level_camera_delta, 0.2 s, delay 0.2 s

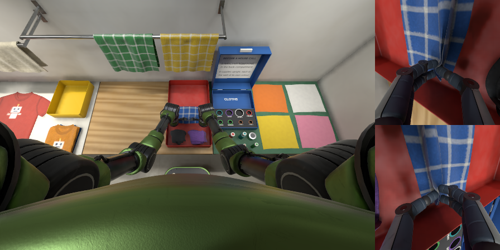R 105 984 431, 1 87 50, 1 -50 87, 0, tips 0 -7 142, 12 10 145, -12 10 145. L -88 984 434, 1 87 49, -1 49 -87, 0, tips 0 6 142, 12 -7 145, -12 -8 145. Base. Head 0 69. Camera 1015, 0 93 36, 100 0 0

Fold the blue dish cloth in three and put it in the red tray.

R500498495500500500515t500489503i500507502m500507502 L499498495500500500515t500512504i500491502m500492502 B500500500 E501499
